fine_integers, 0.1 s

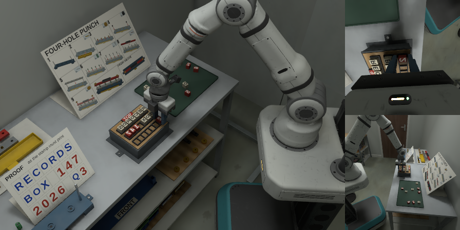R 529 -84 841, 0 1 -100, -80 60 0, 30. Base. Camera 440 863 1948, 3 -66 -75, -100 -5 1
52877,-8448,84098,-14079,28043,67,2984,0,0,0

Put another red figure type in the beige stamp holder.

52887,-8446,84628,-14077,28044,67,3584,-29,0,-1
